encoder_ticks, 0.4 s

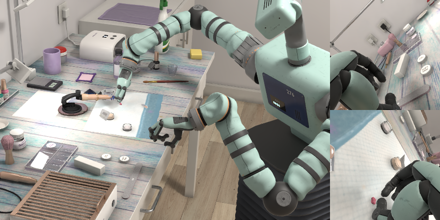R joints -30 98 39 103 131 -47 -40, 500 -463 16, 15 -12 -98, 69 72 2, 0, tips 14 30 91, 15 48 92, 5 36 62. L joints 68 17 -31 117 44 -106 69, 586 -38 87, 38 -17 -91, -82 38 -42, 12, tips 14 -22 90, 15 -57 91, 5 -36 63. Torso joints 81. Camera 1250 1061 855, -47 -76 -46, -86 51 4
1703,3160,2489,3220,3540,1514,1592,0,14,30,91,15,48,92,5,36,62,2822,2246,1693,3374,2544,843,2833,12,14,-22,90,15,-57,91,5,-36,63,81

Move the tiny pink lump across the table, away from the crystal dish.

1730,3183,2445,3180,3637,1482,1545,8,14,24,91,15,54,92,5,36,62,2822,2246,1693,3375,2544,843,2833,12,14,-23,90,15,-57,91,5,-36,63,81
